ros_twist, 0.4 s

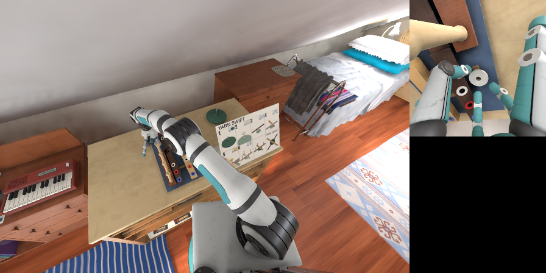R 613 449 39, 4 -10 -99, 77 64 -4, 51, tips 0 -34 147, 113 -36 129, 19 27 146, -19 27 146, -113 -36 129. Base. Camera 18 184 828, 61 -5 -79, -8 -100 0

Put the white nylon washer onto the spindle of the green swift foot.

twist: {linear: {x: 0.000, y: 0.000, z: -0.030}, angular: {x: 0.00, y: 0.00, z: 0.00}}
gripper: {position: 0.051}
thumb: {thumb_x: 0.000, thumb_y: 0.000, thumb_z: 0.000}
index: {index_x: 0.000, index_y: 0.000, index_z: 0.000}
middle: {middle_x: 0.001, middle_y: 0.001, middle_z: 0.002}
ring: {ring_x: 0.000, ring_y: 0.000, ring_z: 0.000}
little: {little_x: 0.000, little_y: 0.000, little_z: 0.000}
cmd_vel: {linear: {x: 0.000, y: 0.000}, angular: {z: 0.000}}
